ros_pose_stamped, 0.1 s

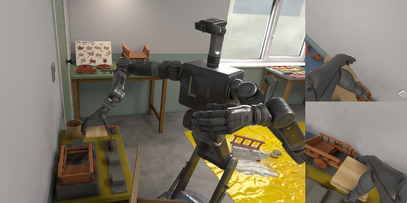R 516 -297 117, 21 28 -94, 87 -49 5, 96, tips 15 -14 121, 21 110 122, 4 108 122, -12 108 121, -28 106 101. L 509 293 470, 24 -95 -19, -97 -23 -8, 96, tips 15 12 123, 21 -106 124, 4 -106 125, -13 -107 122, -28 -104 102. Base. Camera 1104 640 789, -66 -63 -41, -71 71 6
right_pose: {position: {x: 0.5163, y: -0.2971, z: 0.1172}, orientation: {x: -0.848, y: -0.499, z: -0.164, w: 0.068}}
right_gripper: {position: 0.0960}
right_thumb: {thumb_x: 0.0154, thumb_y: -0.0141, thumb_z: 0.1214}
right_index: {index_x: 0.0213, index_y: 0.1103, index_z: 0.1216}
right_middle: {middle_x: 0.0040, middle_y: 0.1075, middle_z: 0.1224}
right_ring: {ring_x: -0.0121, ring_y: 0.1077, ring_z: 0.1208}
right_little: {little_x: -0.0275, little_y: 0.1064, little_z: 0.1009}
left_pose: {position: {x: 0.5089, y: 0.2931, z: 0.4703}, orientation: {x: 0.589, y: -0.497, z: 0.518, w: 0.371}}
left_gripper: {position: 0.0960}
left_thumb: {thumb_x: 0.0150, thumb_y: 0.0120, thumb_z: 0.1231}
left_index: {index_x: 0.0211, index_y: -0.1056, index_z: 0.1242}
left_middle: {middle_x: 0.0040, middle_y: -0.1062, middle_z: 0.1253}
left_ring: {ring_x: -0.0126, ring_y: -0.1069, ring_z: 0.1215}
left_little: {little_x: -0.0281, little_y: -0.1044, little_z: 0.1022}
base: {forward: 0.0000, left: 0.0000, turn_left: 0.000}

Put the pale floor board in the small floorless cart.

right_pose: {position: {x: 0.5601, y: -0.3343, z: 0.1056}, orientation: {x: -0.848, y: -0.499, z: -0.165, w: 0.067}}
right_gripper: {position: 0.0931}
right_thumb: {thumb_x: 0.0108, thumb_y: -0.0031, thumb_z: 0.1235}
right_index: {index_x: 0.0211, index_y: 0.0979, index_z: 0.1249}
right_middle: {middle_x: 0.0040, middle_y: 0.1079, middle_z: 0.1224}
right_ring: {ring_x: -0.0122, ring_y: 0.1057, ring_z: 0.1215}
right_little: {little_x: -0.0259, little_y: 0.1044, little_z: 0.1024}
left_pose: {position: {x: 0.5099, y: 0.2935, z: 0.4700}, orientation: {x: 0.589, y: -0.497, z: 0.518, w: 0.371}}
base: {forward: -0.0001, left: 0.0001, turn_left: 0.000}
